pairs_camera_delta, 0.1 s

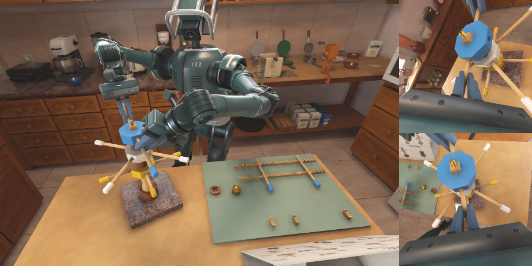R -235 -47 682, 24 96 15, -89 28 -36, 9. L -154 37 557, -75 46 48, 65 38 66, 9. Base. Camera 655, -3 -83 -56

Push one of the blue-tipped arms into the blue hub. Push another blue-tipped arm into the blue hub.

R: position x=+6 y=+7 z=-8 rotation rx=-0.6 ry=+0.0 rz=-0.4 grip=-9 | L: position x=-8 y=-7 z=+11 rotation rx=+0.5 ry=+0.7 rz=+0.7 grip=-8
